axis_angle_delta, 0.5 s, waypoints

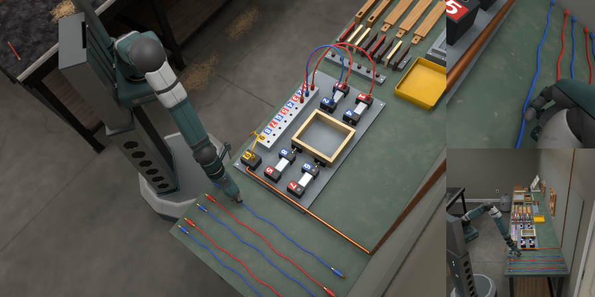R 263 -473 835, -8 20 -98, 36 -91 -22, 37, tips 15 12 112, 15 84 113, 6 43 74. Base. Camera 326 -1014 2100, -3 50 -87, 96 -22 -16

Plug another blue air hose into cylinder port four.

position: -5.0 6.8 -0.2; rotation: 0.08 0.07 -0.99 3.2; gripper: 3.6; thumb: 0.0 -0.1 0.1; index: 0.0 -0.3 0.0; middle: 0.0 0.0 0.0
base: 0.0 0.0 0.0
